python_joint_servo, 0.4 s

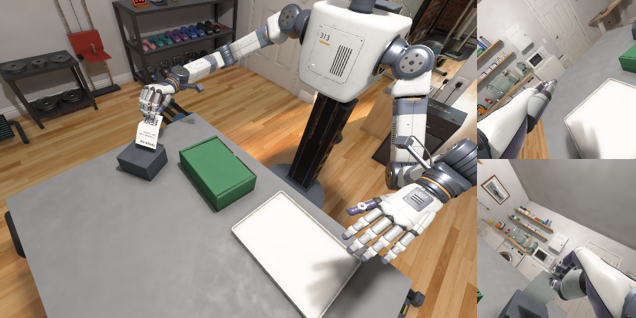R joints 27 50 -27 90 -50 11 105, 685 -285 182, 72 39 -57, 51 26 82, 0, tips 15 41 123, 21 51 125, 4 53 125, -12 48 121, -27 50 109. L joints 23 30 20 113 -135 92 168, 550 390 208, 25 -6 -97, -94 22 -26, 30, tips 55 -104 75, 27 -143 97, 4 -153 102, -18 -145 97, -40 -123 85. Torso joints 705. Base. Camera 930 329 655, -51 -45 -73, -72 69 8
right.servo_j([0.468, 0.867, -0.473, 1.562, -0.866, 0.199, 1.836])
right.gripper.move(0.000)
right.move_thumb(0.015, 0.041, 0.123)
right.move_index(0.021, 0.051, 0.125)
right.move_middle(0.004, 0.053, 0.125)
right.move_ring(-0.012, 0.048, 0.121)
right.move_little(-0.027, 0.050, 0.109)
left.servo_j([0.405, 0.529, 0.346, 1.968, -2.349, 1.613, 2.932])
left.gripper.move(0.030)
left.move_thumb(0.055, -0.104, 0.075)
left.move_index(0.027, -0.143, 0.097)
left.move_middle(0.004, -0.153, 0.102)
left.move_ring(-0.018, -0.145, 0.097)
left.move_little(-0.040, -0.123, 0.085)
torso.move(0.705)
base.move(0.000, 0.000, 0.000)

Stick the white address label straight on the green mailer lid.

right.servo_j([0.545, 0.725, -0.463, 1.476, -0.810, 0.700, 1.743])
right.move_thumb(0.016, 0.049, 0.121)
right.move_index(0.020, 0.045, 0.123)
right.move_middle(0.005, 0.050, 0.123)
right.move_ring(-0.012, 0.047, 0.121)
left.servo_j([0.440, 0.460, 0.176, 1.867, -2.129, 1.611, 2.678])
left.move_thumb(0.056, -0.104, 0.074)
left.move_index(0.027, -0.144, 0.097)
left.move_ring(-0.017, -0.145, 0.097)
